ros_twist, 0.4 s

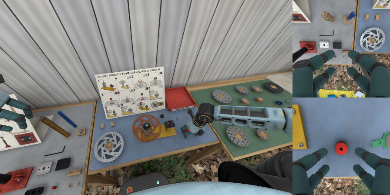R 313 -321 794, 0 0 -100, 0 -100 0, 49, tips 18 -32 131, 19 33 131, -19 31 131, -19 -31 131. L 369 351 1098, 0 0 -100, 0 -100 0, 24, tips 19 20 131, 19 -20 131, -19 -20 131, -19 20 131. Base. Camera 129 -16 1398, 64 -14 -76, -21 -98 0

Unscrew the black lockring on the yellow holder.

right_twist: {linear: {x: 0.026, y: 0.094, z: 0.182}, angular: {x: 0.00, y: -0.01, z: -1.02}}
right_gripper: {position: 0.048}
right_thumb: {thumb_x: 0.000, thumb_y: 0.000, thumb_z: 0.000}
right_index: {index_x: 0.000, index_y: 0.000, index_z: 0.000}
right_middle: {middle_x: 0.000, middle_y: 0.000, middle_z: 0.000}
right_ring: {ring_x: 0.000, ring_y: 0.000, ring_z: 0.000}
left_twist: {linear: {x: -0.001, y: 0.000, z: 0.000}, angular: {x: 0.00, y: 0.00, z: 0.00}}
left_gripper: {position: 0.024}
left_thumb: {thumb_x: 0.000, thumb_y: 0.000, thumb_z: 0.000}
left_index: {index_x: 0.000, index_y: 0.000, index_z: 0.000}
left_middle: {middle_x: 0.000, middle_y: 0.000, middle_z: 0.000}
left_ring: {ring_x: 0.000, ring_y: 0.000, ring_z: 0.000}
cmd_vel: {linear: {x: 0.000, y: 0.000}, angular: {z: 0.000}}
